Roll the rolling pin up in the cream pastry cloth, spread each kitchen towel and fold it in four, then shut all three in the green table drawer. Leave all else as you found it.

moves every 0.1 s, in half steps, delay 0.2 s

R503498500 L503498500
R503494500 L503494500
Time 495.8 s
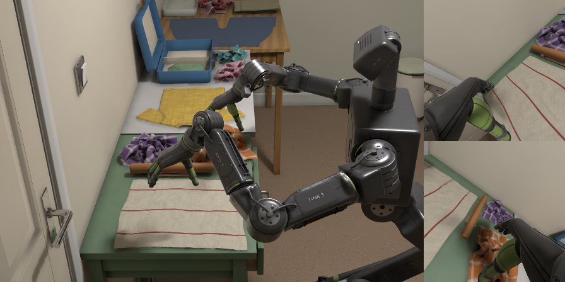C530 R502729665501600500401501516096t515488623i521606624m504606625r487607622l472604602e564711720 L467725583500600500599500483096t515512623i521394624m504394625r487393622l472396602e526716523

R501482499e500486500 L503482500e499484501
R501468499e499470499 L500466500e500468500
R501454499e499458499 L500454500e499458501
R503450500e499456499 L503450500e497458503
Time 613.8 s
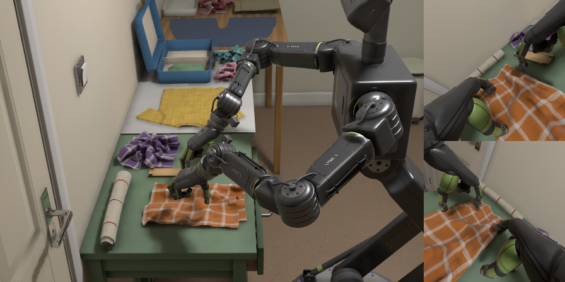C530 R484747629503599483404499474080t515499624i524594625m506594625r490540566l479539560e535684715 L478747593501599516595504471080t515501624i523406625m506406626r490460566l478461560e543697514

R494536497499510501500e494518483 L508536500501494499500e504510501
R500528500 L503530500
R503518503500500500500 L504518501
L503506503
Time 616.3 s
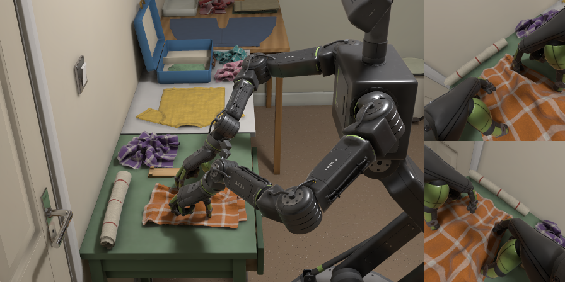C530 R480762623501598483401498485080t515499624i524594625m506594625r490540566l479539560e531694704 L477761593501598518598503480080t515501624i523406625m506406625r490460566l478461560e544704516

hold
Lm500499501
Rt500501501
Lm500498501
Rm500502502 Lt500500501
hold
Rt500504500i500494500m500495501 Lt500495500i500506500m500505500
Rm500495500 Lt500497499m500505500
Ri500494500 Li500505500m500505500
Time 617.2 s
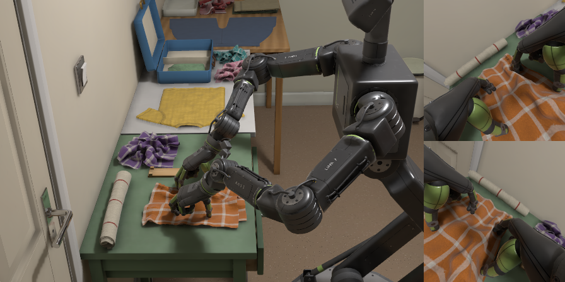C530 R479762623500598482401498485080t515499625i523594625m506593625r490540566l479539560e531694704 L477761594501598518598503480080t515500625i523406625m506406625r490460566l478461560e544704517

Rt500504500i500494500m500495500 Lt500494500i500506500m500506500
Rt500505500i500494500m500495500 Lt500493500
Rt500505500i500494500m500495500 Lt500493501i500505500m500506501
Rt500506500i500495500m500495500 Lt500492501i500505500m500505501
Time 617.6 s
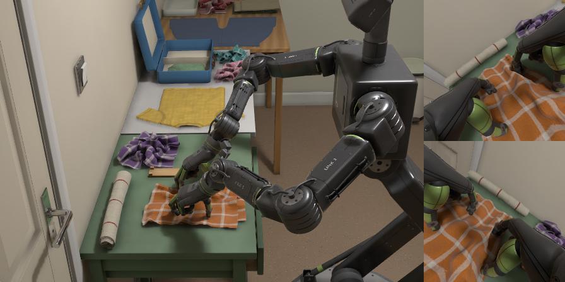C530 R479762622500598482401498485074t515501624i523587625m507591625r490540566l479539560e531694704 L477761594501598518598502480073t515499624i523413625m507408625r490460566l478461560e544704517

Rt500506500i500495500m500495500 Li500505500
Rt500506500i500495500m499495501 Lt500495500i500505500m499505500
Rt500506500i500495500m499500501 Li500505500m499505500
Rt500507500i500495500 Lt500495500i500505500
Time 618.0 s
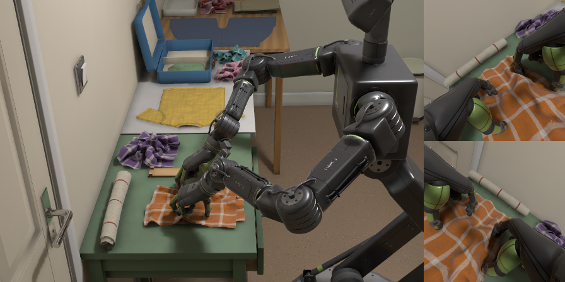C530 R480762622501598482401498485065t515504624i523580625m507588624r490540566l479539560e531694704 L477761594501598518598502480063t515494625i523420625m507412625r490460566l478461560e544704517

Rt500506500i500496500 Lt500495500i500505500m500505500
Rt500506500i500496500 Lt500495500i500505500
Rt500506500i500496500 Lt500494500i500505500m500505501
Rt499506500i500496500 Li500505500m500505501
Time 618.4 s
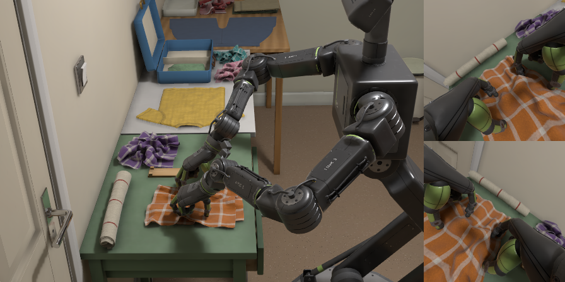C530 R480762622501598482401498485057t515509624i523574625m506588625r490540566l479539560e531694704 L477761594502598518598502480057t515492624i523426625m506415625r490460566l478461560e544704517

Ri500495500 Lt499494500i500505500
Rt499505500i500495500 Lt499494500i500505500m499505500
Rt500505500i500495500 Li500505500m499505500
Rt500505500i500495500 Lt500494500i500505500
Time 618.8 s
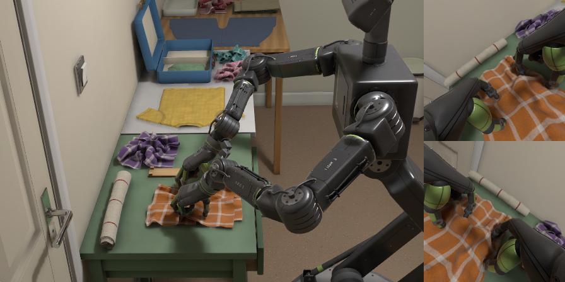C530 R480762622501598482401498485051t515513624i523570625m506588625r490540566l479539560e531694704 L477761594501598518598502480048t516489624i523433625m507418625r490460566l478461560e544704517

Rt500499500i500495500 Li500505500m500504500
Ri500495500 Lt500494500i500505500m500504500
Ri500494500 Lt499494500i500505500m500504501
Ri500494500 Li500505500m500499501
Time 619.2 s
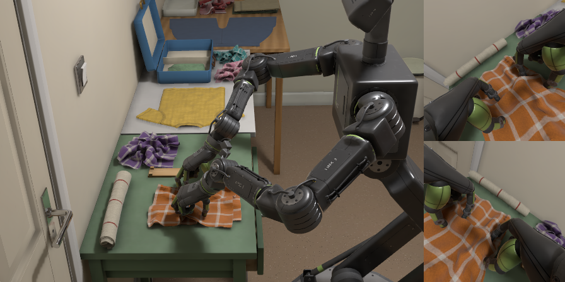C530 R480762622501598482401498485046t516515624i524564626m506588625r490540566l479539560e531694704 L477761594501598518598502480040t516485624i523439625m506422625r490460566l478461560e544704517

Ri500494500 Lt499494500i500506500
Ri500493500 Lt500494500i500506500
Ri500493499 Lt500493499i500507499
Ri500492498 Lt500493499i500507498
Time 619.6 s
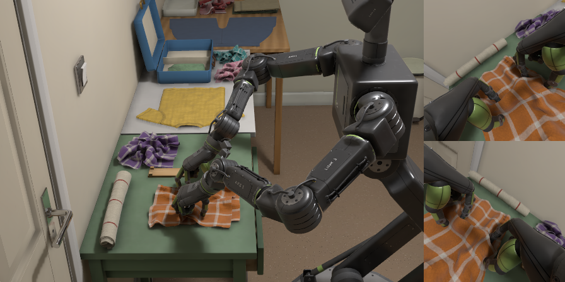C530 R479762622500598482401498485043t516514624i524557626m506587625r490540566l479539560e531694704 L477760594502598518598502480032t515481625i524445626m507424625r490460566l478461560e544704517

Rt499502501i499496499m500499501 Lt499494500
Rt501518498i497491497m500492500r500500498l500500499 Lt499495500
Rt502535492i495485493m499484498r500500497l500500497 Lt499495500
Rt504544483i494479489m499477495r500500497l501500497 Lt499494500
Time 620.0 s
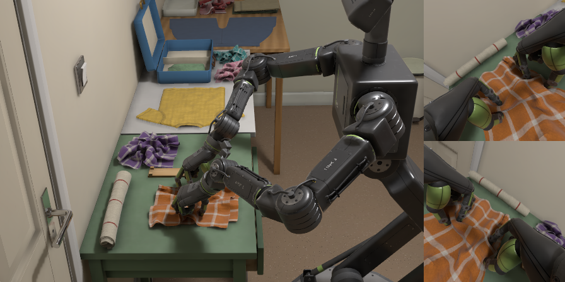C530 R479762622500598482401498485040t516514624i524551626m506587625r490540566l479539560e531694704 L477761594501598518598502480023t516476624i524452625m507424625r490460566l478461560e544704517

Rt503534484i494482490m499480495r500500497 Lt500494500
Rt504532485m500487497r500500497l501501497 Lt500494500
Rt504530486r500500497 Lt500493500i499498501
Rt505530486m500495499r500500497l500500498 Lt499493499
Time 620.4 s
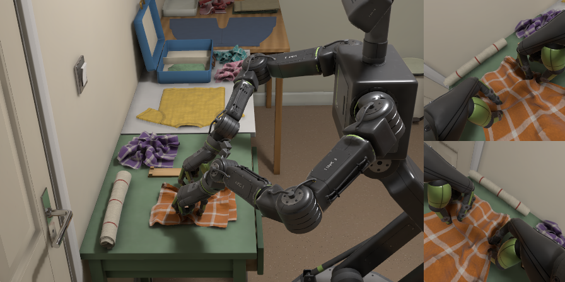C530 R480762622501598482401498485005t515536621i523547625m506564621r490540563l479539557e531694704 L478760594502598518598502480019t515472625i524452625m506423625r490460566l478461560e544704517

Rt505530485m500494498r500500497l500500498 Lt501483494i497507497m500508498r500500499l500500499
Rt505530484m500493498l500500498 Lt503469486i495516492m499516495r500500497l501500497
Rt505531484m499492498r500501498l500501498 Lt505460478i493522489m499521493
Lt505462479m499514495r500500497l501499497
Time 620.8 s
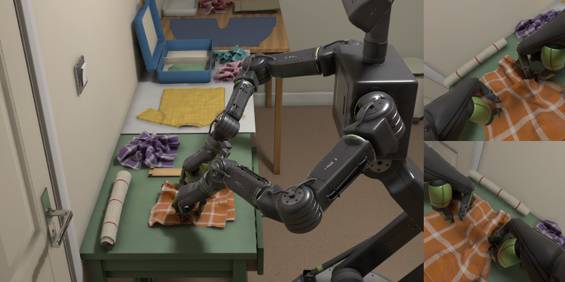C530 R480762622501598482401498485001t515539621i525549625m506561621r490540559l479540553e531694704 L478761594502598518598502480013t516465624i523451625m507424625r490460565l478461559e544704517

Rr500501499l500501499 Li491523488r500500497l501499497
Rm500492496r499501499l500501499 Lt507465480m500507498
Lr500500497l500500498
Rr500501499 Lt507465480m500508498l500500498
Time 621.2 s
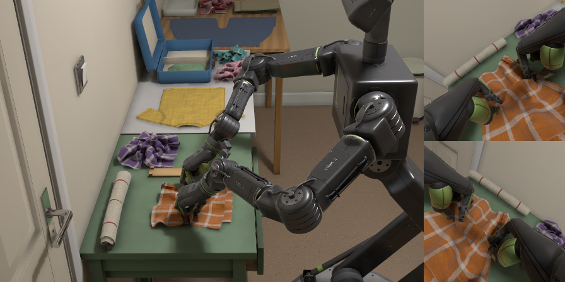C530 R480762622501598482401498485000t516540621i525550625m505560621r490541557l479541552e531694704 L478761594502598518598502480000t513458622i525449626m505440620r490460561l479460555e544704517

Rr500502499 Lm500509497r500499497l500500498
Ll500499498
Lt508465480
Lr500499499l500499499
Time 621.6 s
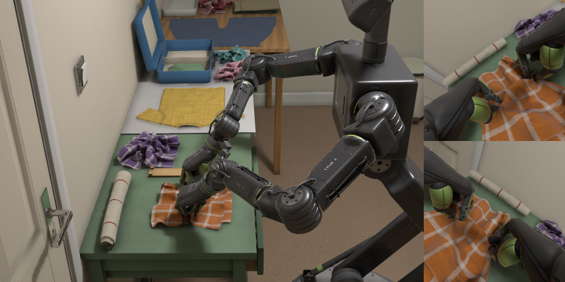C530 R480762622501598482401498485000t516540621i525550626m506560621r490542556l478541551e531694704 L478761594502598518598502480000t513457622i526449626m506440621r490459558l479460553e544704517

Ll500499499
Lm499510496r499499499
Lr499499499
hold
Lt508465479
R502500504 L501500496r500499500
R502490504 L501488496
R500472503t505531484 L500470497
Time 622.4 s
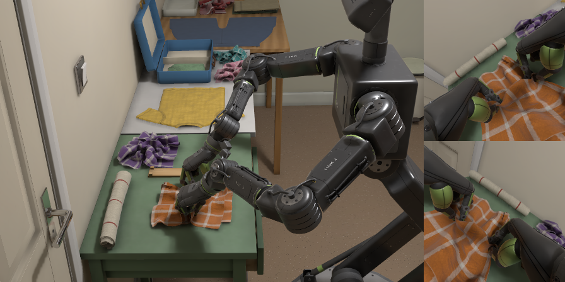C530 R480762622501598482401498485000t516540621i525550626m506560621r490543556l478541551e531694704 L478761594502598518598502480000t513456622i526449626m505439621r490457556l478458551e544704517

R501454501 L501454499
R504450501t505531483 L503450500
R503456503m500491496 L504456501
R503470503 L501468501
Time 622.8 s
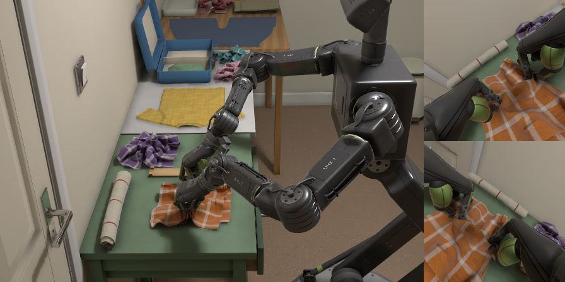C530 R479757622502598482401499485000t516541621i525550626m506560621r490543556l478541551e531691705 L477756594502598518598502480000t512455622i526449626m505439622r490457556l478458551e544702516

R501486501
hold
hold
L503498500
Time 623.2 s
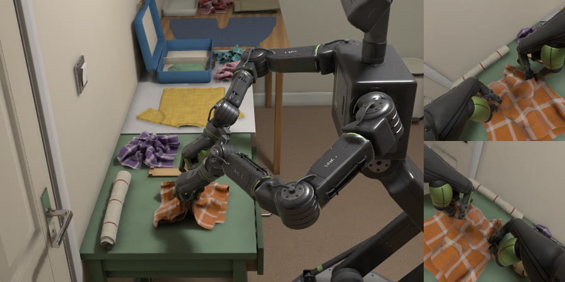C530 R480751623501598483401499485000t516541621i525551626m507560622r490543556l478541551e531688706 L478749594502598518598502480000t512455622i526449626m505439622r490457556l478458551e543699515

R503492500 L503492500
R501482501e497484500 L503482500
R501464501 L501466501
R503444503500500503500 L501448501499498501500
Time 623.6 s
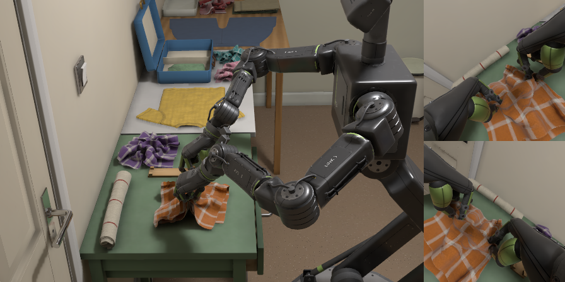C530 R480750622502598483401499485000t516541621i525551626m507560622r490543556l478541551e531688706 L478749594502598518598502480000t512455622i526449626m505439622r490457556l478458551e543699515

R503430506 L502434504
R500422511500500503500 L500426511500500503500e485466505
R496426527500500506500 L496430527500502506500
R494440547500500506500e518464539 L494444544499500507500
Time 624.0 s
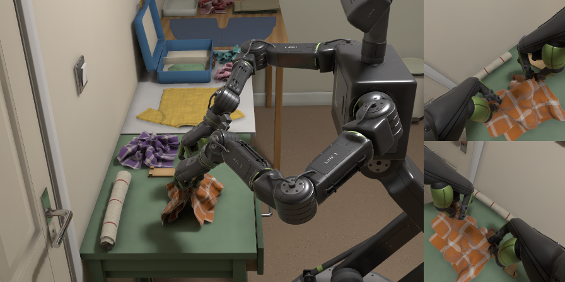C530 R480738623500598483401497485000t516541621i525551626m507560622r490543556l478541551e531682707 L478737594501598518598502481000t512455622i526449626m505439622r490457556l478458551e542695515

R489458567500500508500 L490460565500500508500
R485472582500500511500 L486472581500500508500
R484478590500498511500 L487478589500500511500
R484480592500500511500 L485480591499500513500e459496575
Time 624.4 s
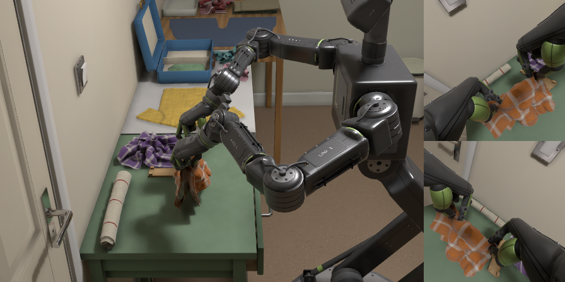C530 R477726634494598483401492485000t516541621i525551626m507560622r490543556l478541551e534675716 L475726605496598518598508480000t512455622i526449626m505439622r490457556l478458551e536691521

R485482591500500511500e548492557 L484482590499500513500e464492576
R485484591500500511500 L485484588500500511500
R485488591502500510500 L485488588500500511500
R484494590502500510500 L484494590500500511500
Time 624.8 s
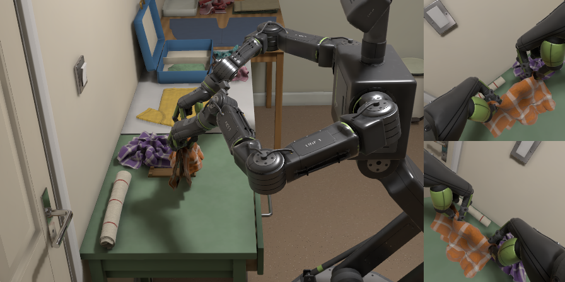C530 R473723654486598483403483485000t516541621i525551626m507561622r490543556l478541551e545674729 L471723625488598517597516480000t512455622i526449626m505439622r490457556l478458551e527690537

R482498591500500508500 L484500590500500511500
R482502591500500508500 L484504590502500510500e489500587
R484506590500500508500e542500529 L485508588502500510500e494498591
R484506590500500508500e539498523 L484508587500500508500e501500592
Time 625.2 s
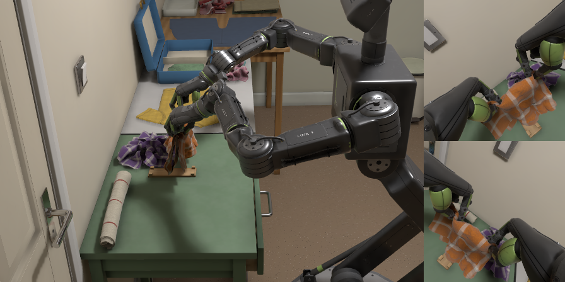C530 R468722674480596483404477485000t516541621i525551626m507561622r490543556l478541551e556675739 L467722645480597517595523480000t512455622i526449626m505439622r490457556l478458551e523691555

R487506587500500508500e534500519 L487510584500500508500e505492590
R491512579500500508500 L492512578500500508500e508482582
R503518564502500507500 L502518562500500508500e511492563
R518526545502500504500 L517528543
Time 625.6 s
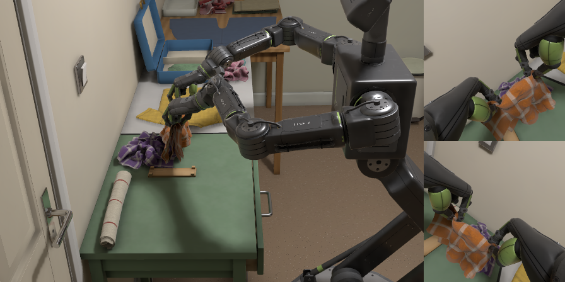C530 R464724694474595483406471485000t516541621i525551626m507561622r490543556l478541551e565675745 L464724665475595517594528480000t512455622i526449626m505439622r490457556l478458551e522689575

R533534526 L533538523502500504500
R547544509 L547548506501500501500
R555546500 L555548497501500499500
R559544496500500497500 L558546494500500497500
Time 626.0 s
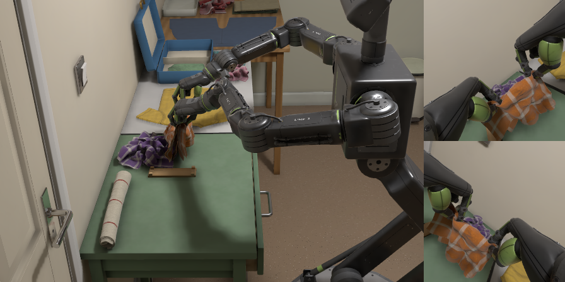C530 R469731703471594483406469484000t515541621i525551626m507561622r490543556l478541551e572677748 L468731674471594518593532480000t512455622i526449626m505439622r490457556l478458551e525690585

R561542497500500494500 L562544496500500494500
R564540497501500493500 L565540496500500492500
R564536497500500492500 L564536494500500492500
R564534497500500492500 L562534496500500492500
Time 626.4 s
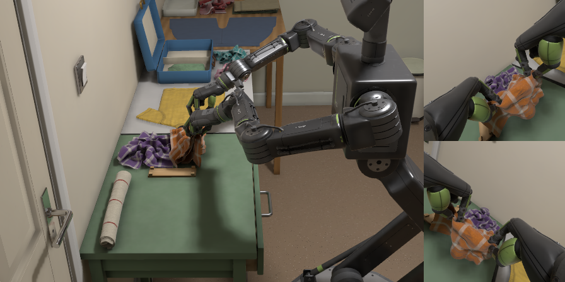C530 R482741703474595483406471484000t516541621i525551626m507561622r490543556l478541551e580680751 L481742674474595518594529481000t512455622i526449626m505439622r490457556l478458551e526698583

R562534496501500493500 L561534497498500493500
R561534497501500493500 L561532497498500493500
R557532499500500492500 L558530497500500492500
R555530497500500492500 L554530496500500492500
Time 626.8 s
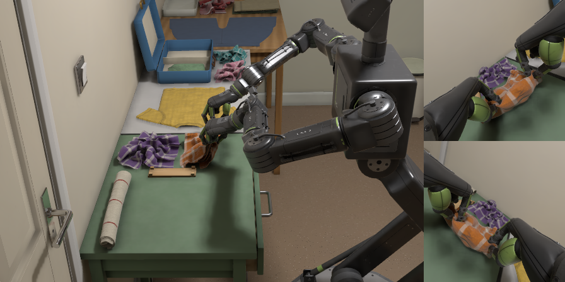C530 R495749702479596483404476484000t516541621i525551626m507561622r490543556l478541551e588680753 L495750673480596517595524481000t512455622i526449626m505439622r490457556l478458551e528705582

R549526497500500492500 L548526496498500493500
R541520498501500493500 L542520496500500494500
R532516498500500494500 L532514498500500494500
R521510498500500494500 L523510497500500494500e511520500
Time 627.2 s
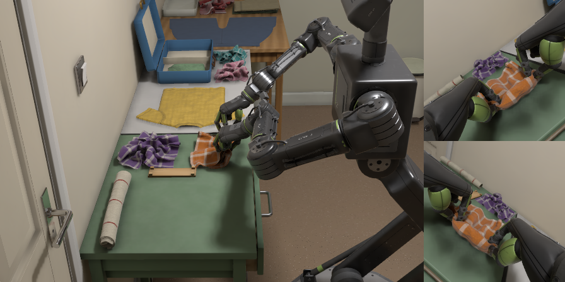C530 R507756702484597483403482485000t516541621i525551626m507561622r490543556l478541551e594680753 L506756673485597517596518481000t512455622i526449626m505439622r490457556l478458551e531710582

R513504498 L514504497e510518501
hold
hold
hold
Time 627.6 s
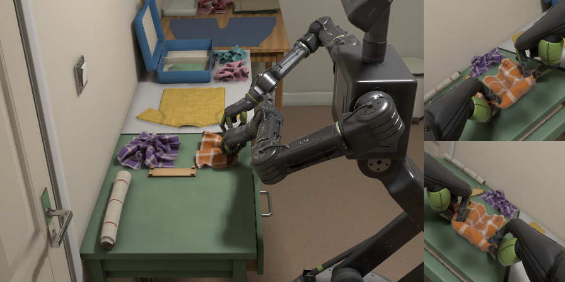C530 R511758702487598483402485484000t516541621i525551626m507561622r490543556l478541551e596679754 L510758673488598517597515481000t512455622i526449626m505439622r490457556l478458551e533714582

Rt504527486i492480490m499493497r500500501l500500501 Lt508471483i491520490m500509496r500500501l500500501
Rt501509496i497496497m499501500r500498503l500500503 Lt505491495i497504497m501500500r500500503l501501503
Rt500487502i499515500m500510503r500499505l501498507 Lt503516502i498485500m501491503r500504506l501502507
R501498499t500478503i499522500m500513503r500499505l500498504 Lt503526503i498478500m501488503r500503508l500501504
Rt500475503i499520499m500511502r500499503l500499502 Lt502529503i498480499m501489502l500501502
Rt500487502i499513499m500505501r500500502l500500502 Lt500515501m500495501r500499503l500500502
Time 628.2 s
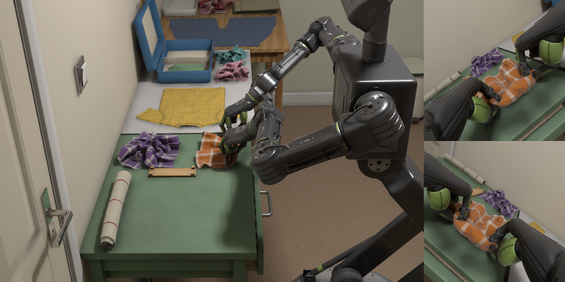C530 R511758702487598483402485484004t515541621i524555626m506564623r490541559l478541554e596679754 L510758673488598517597515481001t513457621i525445626m506436623r490458560l479460554e533715582

Rt500497501i500504500r500500502 Lt500504500i499496500r500500502
Rr500500502 Lt500499500r500500501
Ri500499500r500500502l501500501 Ll501500501
Rl501500501 Lt500499500i500501500
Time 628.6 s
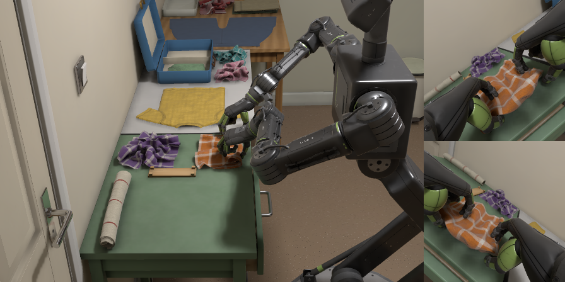C530 R511758702487598483402485484042t515518625i524575625m506575625r490541563l478540558e596679754 L510758673488598517597515481042t515482624i523425625m506425625r490460566l478460558e533715582

R503496497r500499501 L503496500
R506496497500500497500r500499501 L504496498501502499500l500501501
R510494498 L508494497501502496500
R516490498500502494500 L514492497500500494500
R518486498500502494500 L518488498500500494500
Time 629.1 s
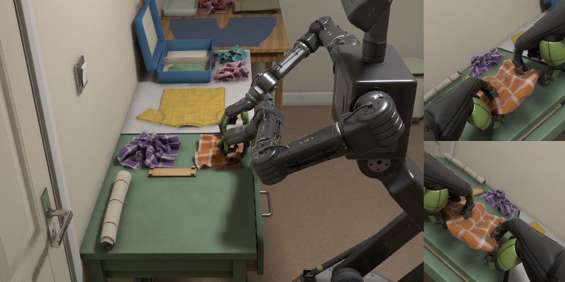C530 R511758702489598483402486484040t515519625i524574625m506575625r490540566l479539559e596679754 L510758673489598518597515480041t515481624i523426625m506426625r490460566l479461559e533715582

R521480498501500496500 L520484500501500496500
R523476497500500497500 L521478498500500497500
R523472497 L524474498
R518464498500500497500 L520470497501500499500
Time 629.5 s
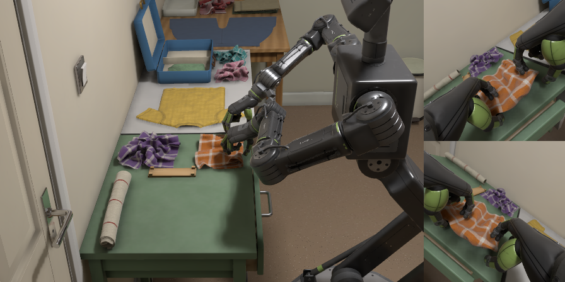C530 R515755702492598483402489485040t515519625i524574625m506575625r490540566l479540559e599678754 L514755673493598518597511480041t515481624i523426625m506426625r490460566l478461560e533715582

R510454498501500496500 L513464498500500497500
R491452497500500494500 L500456497500500494500e489478506
R468454502500502494500 L484450496501500493500e477456501
R441464507500504494500 L459458491503498494500e473448491
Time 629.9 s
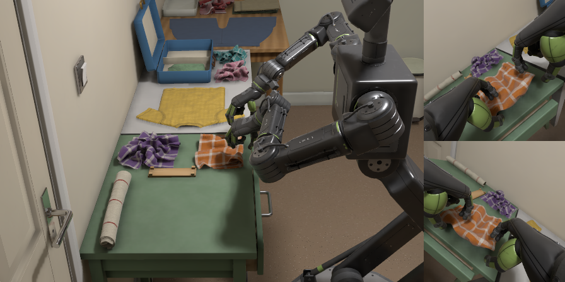C530 R518746702494598483401492486040t515519625i524574625m506575625r490540566l479540559e604675754 L517748673494598518598509480040t515481624i523426625m506426625r490460566l478461560e533713583

R415480511501506496500 L436472486504498496500e474450481
R401492514501508496500 L419484481506498497500e477456475
R397496515501510499500e415512485 L408492478506496500500e485472475
R396496517503510500500 L403496477506496500500e487470476
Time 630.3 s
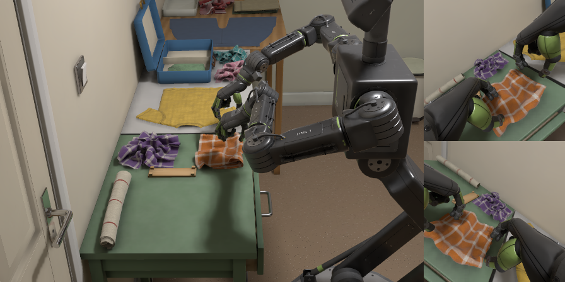C530 R503741704498599483401496489040t515519625i524574625m506575625r490540566l479540559e595677754 L507741671498598520598506481040t515481624i523426625m506426625r490460566l478461560e527703580

R396496517503510500500 L403498477506496500500e487466482
R396498517503510500500 L402496476506496500500e491476489
R396496517503510500500 L402496476507496501500e497492497
R403502515503508500500 L403498477507496501500e500498506
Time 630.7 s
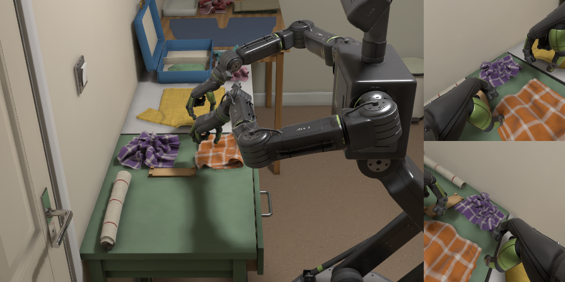C530 R480741708498599485400498496040t515519625i524574625m506575625r490540566l479540559e576680749 L485741667498597523599505484040t515481624i523426625m506426625r490460566l478461560e524696575

R413510513501508501500 L406502477506496500500e500496517
R431524509501506501500 L418506482506496500500e502498527
R452538504 L432518490e507502537
R472540501 L450530497504498501500e509510539
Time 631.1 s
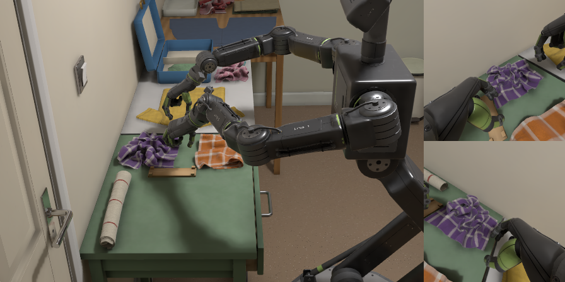C530 R459743712498599485400499502040t515519625i524574625m506575625r490540566l479540559e559682740 L464741662499596528599505487040t515481624i523426625m506426625r490460566l478461560e524694575

R486530500 L469540504e514516544
R496516499 L485540507e515514542
L493528504
L497514500
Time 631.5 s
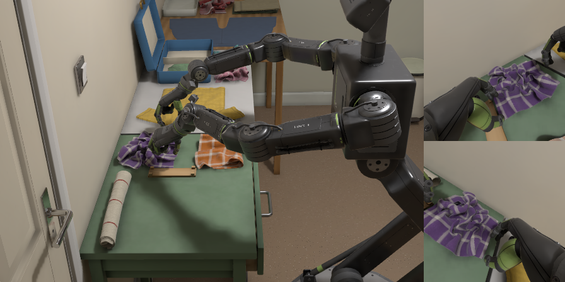C530 R452750712498599486400498502040t515519625i524574625m506575625r490540566l479540559e551686734 L453749663499595530599505489040t515481624i523426625m506426625r490460566l478461560e525696583

L501504499
hold
R501496499
hold
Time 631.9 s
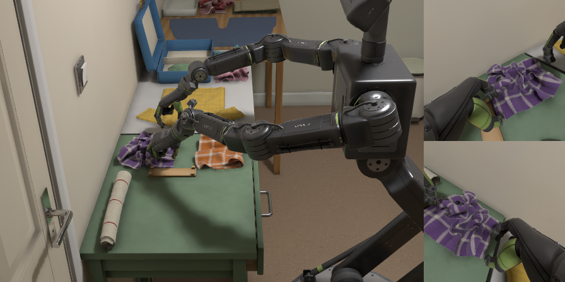C530 R452751712498599486400498502040t515519625i524574625m506575625r490540566l479540559e551687734 L452752663498595530599506489040t515481624i523426625m506426625r490460566l478461560e527697586

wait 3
R503496494 L504496496
R504496493
R503496494
hold
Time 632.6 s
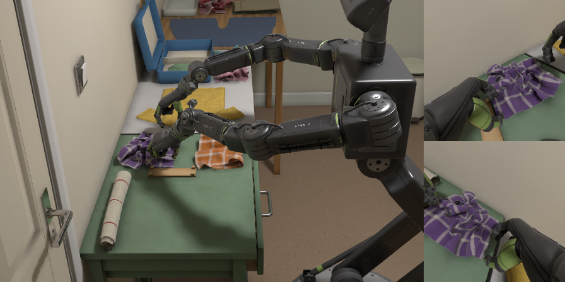C530 R452751712498599486400498502040t515519625i524574625m506575625r490540566l479540559e551687734 L452752663498595530599506489040t515481624i523426625m506426625r490460566l478461560e527697586

hold
Rt500506500i500496500m500495500 L503498497t500495500i500505500m500505500
R500500494 L501500499
R498504490i500496500m500495500 L499504501t500495500m500504500
R497514492t500504499m500498499 L500512503t500491498i500505499m500505498r500500499l500499499
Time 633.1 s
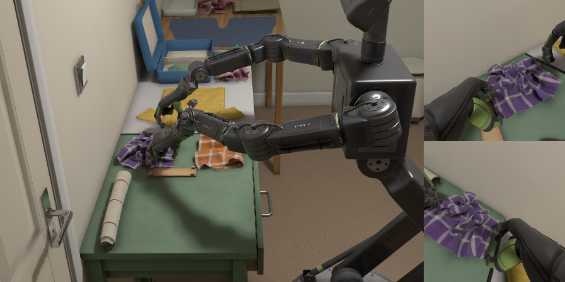C530 R452751712498599486400498502038t515521625i524573625m506573626r490540566l479540559e551686734 L452752663498595530599506489038t515480624i523427626m506427625r490460566l478461560e527697586

R501524496t500512497i499495499m500494498r500500498l500500498 L503520500t499500500i500501500m500501500r500499500l500499500
R503532497t499499500i500499500m501500500r500500501l500500501 L504526498t500501500r500500501
R503532497m500501501r500500501 L503526500t500503501r500500501l501500501
R501526496t500494501 L503524500
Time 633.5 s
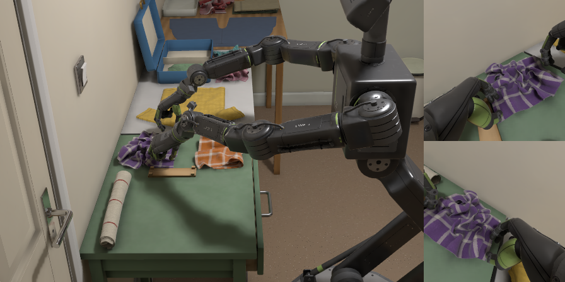C530 R452754710498599486400498502024t516529624i523569625m506567624r490540565l479540559e550688733 L452755664498595530599505489025t515472623i523433625m506433624r490460566l478461559e528698589

R503522497m500501500 L503520500
R503514497 L503512500
R503510497 L504512498r500500499
R500508497 L506510497
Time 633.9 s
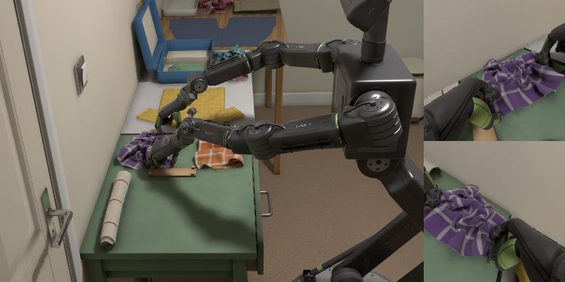C530 R452761710498599486400498502028t515525624i524569625m506568625r490540566l479539560e549692731 L452760665498595530599506489028t515475624i523432625m506432625r490460567l479461560e530700593

R500508497
R501510496m500501501 L503508497
R503510497
Rm500502501 Lt500502500
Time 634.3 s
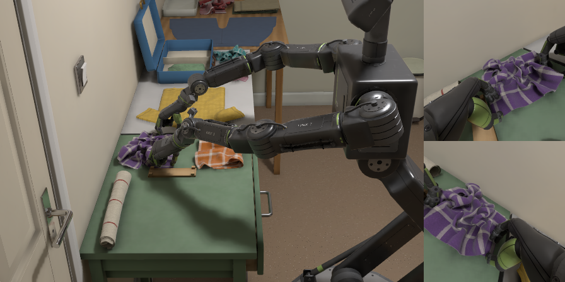C530 R452762710497599486400497502029t515524624i524569625m506568624r490540566l479539560e549692730 L452760665498595530599506489028t515474624i523432625m506431625r490460566l479461560e530700594

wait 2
Lt499502501
Rt500505500i500496500m500497501 Lt500497501i500505500m500504500
hold
Ri500496500m500496500 Lt500495500i500505500m500505500
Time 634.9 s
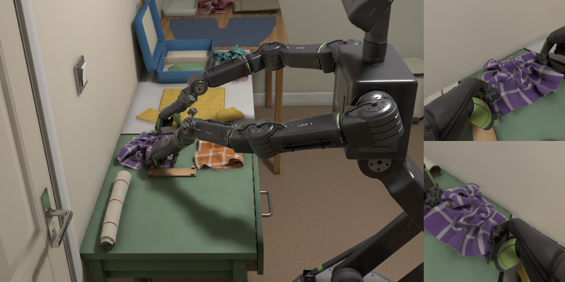C530 R451762710497599486400498502029t515524624i524568625m506568625r490540566l479539560e548693730 L452760665498595530599506489028t515475624i523432625m506432625r490460566l479461560e531700594

Rt500505500i500496500m500496500 Lt500494500i500505500m500505500
Ri500496500m500496500 Li500505500m500505500
Rt500505500i500496500m500496501 Lt499495500i500506500m500505500
Rt500506500i500496501m500496501 Lt499495500i500506500m500504501
